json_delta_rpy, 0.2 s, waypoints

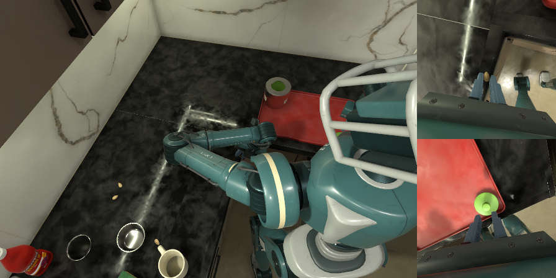R 316 -195 91, 0 0 -100, -65 -76 0, 24. L 325 219 10, 17 35 -92, -36 -84 -39, 15. Base. Camera -166 356 927, 54 -2 -84, -14 -99 -7

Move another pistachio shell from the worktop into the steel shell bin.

{"right": {"position": {"x": 0.2, "y": 0.2, "z": 0.0}}, "left": {"position": {"x": 0.7, "y": 1.8, "z": -2.5}, "rotation": {"roll": -0.1, "pitch": 0.4, "yaw": 0.0}}}
